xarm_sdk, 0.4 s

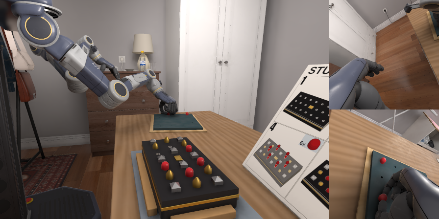R 627 -143 13, 0 0 -100, 63 -78 0, 4, tips 18 31 106, 19 57 108, 7 44 72, -9 40 64, -21 39 58. L 401 175 194, 0 -1 -100, -100 0 0, 96, tips 15 12 123, 21 -106 124, 4 -106 125, -13 -107 122, -28 -104 102. Base. Camera 108 -942 248, 51 83 -21, 85 -52 0
right.set_servo_cartesian([626.7, -143.4, 12.6, 179.9, -0.2, 39.0])
right.set_gripper_position(35)
right.move_thumb(17.9, 31.5, 106.0)
right.move_index(18.9, 57.3, 108.4)
right.move_middle(6.7, 43.5, 72.4)
right.move_ring(-9.4, 40.0, 64.3)
right.move_little(-21.2, 38.9, 58.0)
left.set_servo_cartesian([401.3, 174.8, 194.2, -179.8, -0.7, -90.2])
left.set_gripper_position(850)
left.move_thumb(15.1, 12.0, 123.1)
left.move_index(21.1, -105.7, 124.2)
left.move_middle(4.0, -106.2, 125.3)
left.move_ring(-12.5, -106.9, 121.5)
left.move_little(-28.1, -104.4, 102.2)
base.move(0.0, 0.0, 0.0)

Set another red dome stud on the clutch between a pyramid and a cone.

right.set_servo_cartesian([612.5, -162.3, 45.4, 180.0, -0.1, 39.1])
right.set_gripper_position(0)
right.move_thumb(17.3, 32.3, 105.5)
right.move_index(19.6, 52.9, 106.4)
right.move_middle(6.7, 43.5, 67.9)
right.move_ring(-9.9, 39.8, 60.0)
right.move_little(-19.9, 38.9, 54.4)
left.set_servo_cartesian([401.5, 174.9, 194.2, -179.7, -0.7, -90.2])
base.move(0.1, -0.2, 0.0)
